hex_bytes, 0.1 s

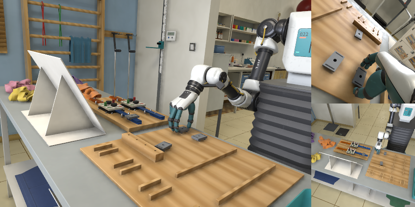R 121 286 819, 0 100 -1, -77 0 -64, 60, tips 15 9 124, 24 84 125, 7 85 125, -10 40 66, -21 39 60. Base. Camera 315, 2 24 97, 100 -7 0

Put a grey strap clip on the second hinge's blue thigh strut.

8018048068008008005EA800800800800800800800800800800800800800800800800800800
